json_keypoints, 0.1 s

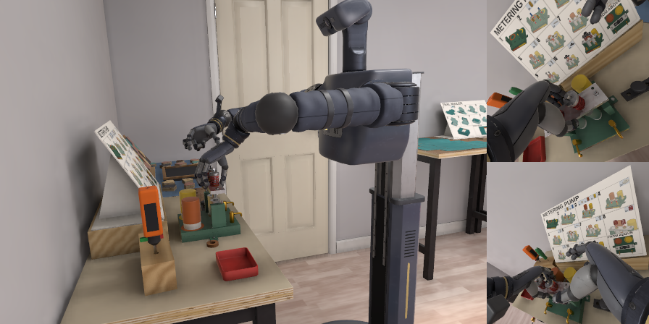R 510 -196 253, -1 91 -42, 100 1 0, 85, tips 15 -4 125, 24 97 126, 6 97 125, -10 40 66, -21 39 60. L 506 -57 147, 3 -1 -100, -100 0 -3, 38, tips 16 -20 125, 21 -73 125, 4 -73 125, -12 -73 122, -28 -70 109. Base. Camera 644 990 426, -22 -95 -20, -97 23 -5
{"right": {"points": [510.9, -304.9, 303.4, 457.0, -196.8, 252.7, 562.2, -195.5, 252.7], "thumb": [14.7, -3.5, 124.5], "index": [23.9, 96.8, 125.6], "middle": [6.1, 96.6, 125.1], "ring": [-9.6, 40.2, 66.1], "little": [-21.1, 38.9, 59.7]}, "left": {"points": [502.0, -56.0, 266.5, 477.1, -56.7, 145.6, 535.2, -56.5, 147.6], "thumb": [16.0, -20.2, 124.5], "index": [21.3, -73.2, 125.4], "middle": [4.2, -73.5, 125.4], "ring": [-12.0, -73.3, 121.9], "little": [-27.9, -69.8, 109.1]}, "base": [0.0, 0.0, 0.000]}

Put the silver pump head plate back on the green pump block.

{"right": {"points": [510.3, -304.7, 303.7, 456.5, -196.6, 253.1, 561.5, -195.3, 253.0], "thumb": [14.7, -3.1, 124.5], "index": [23.8, 96.5, 125.4], "middle": [6.0, 96.8, 125.1], "ring": [-9.7, 40.4, 65.8], "little": [-20.9, 38.7, 59.9]}, "left": {"points": [503.8, -55.1, 267.4, 484.8, -55.2, 147.0, 528.1, -55.4, 147.9], "thumb": [16.9, -50.4, 115.5], "index": [20.2, -55.7, 121.5], "middle": [4.4, -64.1, 122.6], "ring": [-12.0, -69.7, 121.5], "little": [-27.8, -69.7, 109.1]}}
